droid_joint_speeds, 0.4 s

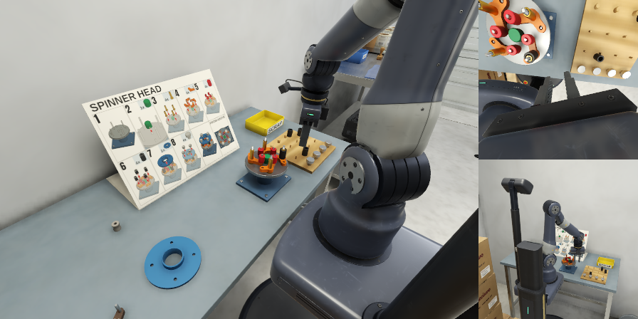R joints 37 11 120 1 49 -62, 281 -167 945, 1 0 -100, 42 -91 0, 26. Torso joints 492. Base. Camera 43 424 1314, 51 -62 -60, -76 -65 3

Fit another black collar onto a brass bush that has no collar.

[0.39, 0.61, -0.38, 0.03, -0.21, 0.70, 0.77, 0.000, 0.000, 0.000, 0.000]
